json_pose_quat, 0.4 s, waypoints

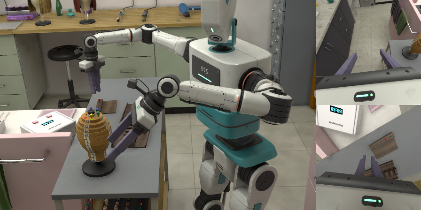R 429 -572 145, 0 1 -100, -90 -43 0, 20. L 632 252 326, 66 -25 -71, -36 -93 -1, 91. Base. Camera 946 1288 994, -37 -81 -45, -90 44 -6
{"right": {"position": [0.429, -0.572, 0.145], "rotation": [0.003, -0.846, 0.533, 0.002], "gripper": 0.020}, "left": {"position": [0.632, 0.252, 0.326], "rotation": [0.066, 0.910, -0.168, 0.374], "gripper": 0.091}, "base": [0.000, 0.000, 0.000]}

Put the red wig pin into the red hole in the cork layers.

{"right": {"position": [0.389, -0.683, 0.081], "rotation": [0.001, -0.876, 0.482, 0.001]}, "left": {"position": [0.632, 0.252, 0.325], "rotation": [0.065, 0.910, -0.168, 0.373]}}
